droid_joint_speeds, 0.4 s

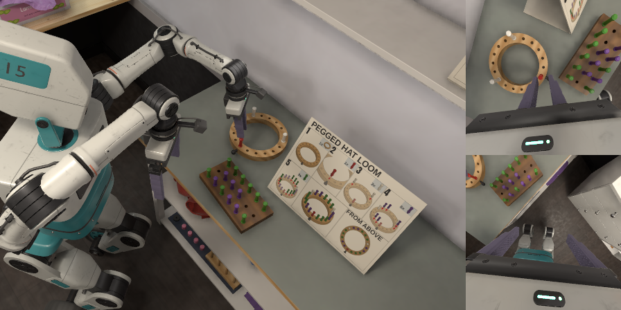R joints 149 10 -112 77 -32 98 -120, 372 -25 316, 0 0 -100, 0 -100 0, 128. L joints 114 57 -101 92 98 -90 30, 521 337 126, 18 0 -98, -8 -100 -1, 27. Torso joints 212. Base. Camera 590 -592 1178, -6 61 -79, 98 19 8

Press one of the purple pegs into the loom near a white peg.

[0.00, 0.00, 0.00, 0.00, 0.00, 0.00, 0.00, 0.00, -0.08, -0.32, 0.04, 0.29, 0.07, 0.18, 0.13, 0.79, 0.000, 0.000, 0.000, 0.000]
